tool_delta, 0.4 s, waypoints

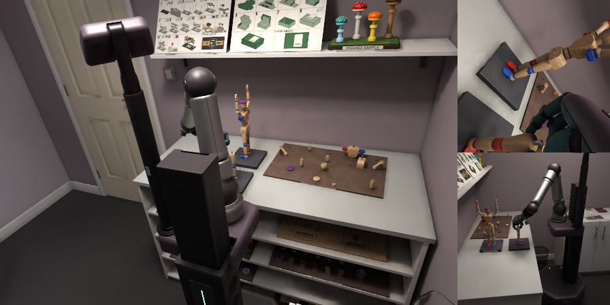R -93 688 1204, 35 91 -20, 55 -3 83, 6, tips 9 33 123, 20 63 125, 7 45 63, -10 43 56, -22 42 52. Base. Camera 859, -5 50 87, 99 10 0

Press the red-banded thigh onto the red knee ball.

R504497510500500500494t515537481i502463479m500500500r500500500l501499500 B500500500
